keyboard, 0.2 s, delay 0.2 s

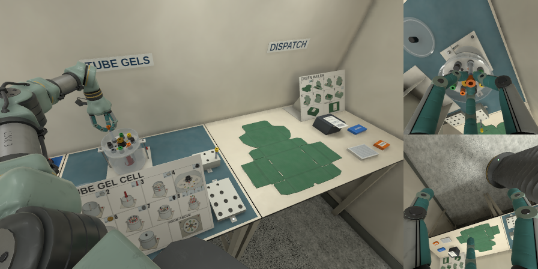R 541 204 -95, 0 100 0, -84 0 54, 142, tips 0 -82 147, 71 41 147, -71 41 147. L -420 462 596, -1 100 0, -32 0 95, 12, tips 0 13 146, 11 -7 146, -13 -7 146. Base. Head 33 40. Camera 1550, 0 65 76, 100 0 0

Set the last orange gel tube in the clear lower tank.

L> f12 x12
